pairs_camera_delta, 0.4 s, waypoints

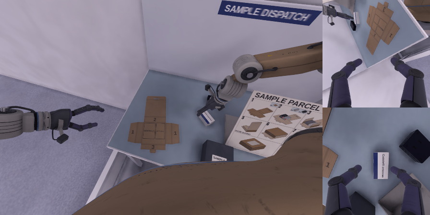R 236 20 655, -7 40 92, 91 -35 23, 70, tips 0 -44 146, 0 43 147. L -264 42 511, 64 0 77, -54 71 45, 70, tips 0 44 147, 0 -43 147. Base. Head -18 57. Camera 643, 0 -54 -84

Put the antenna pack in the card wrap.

R: position x=+19 y=+5 z=+12 rotation rx=-0.6 ry=-1.1 rz=-1.7 grip=+1 index index_x=+0 index_y=+0 index_z=+0 | L: position x=-1 y=+0 z=+1 grip=+1 thumb thumb_x=+0 thumb_y=+0 thumb_z=+0 index index_x=+0 index_y=+0 index_z=+0 | base forward=+0 left=+0 turn_left=+0.0 | head pan=+0.1 tilt=+0.0
